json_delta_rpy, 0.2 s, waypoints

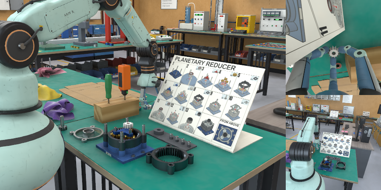R 603 123 41, -1 -6 -100, -73 69 -3, 27, tips 0 -22 145, 20 12 146, -16 9 144. Base. Camera -257 -825 452, 63 73 -27, 75 -66 0

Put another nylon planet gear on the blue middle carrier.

{"arm": {"position": {"x": 19.0, "y": 14.1, "z": 42.1}, "rotation": {"roll": 0.0, "pitch": 0.1, "yaw": 0.0}, "grip": 0.08, "thumb": {"thumb_x": 0.0, "thumb_y": 11.6, "thumb_z": -5.1}, "index": {"index_x": -14.5, "index_y": -11.5, "index_z": -8.1}, "middle": {"middle_x": 10.9, "middle_y": -4.3, "middle_z": -5.1}}}
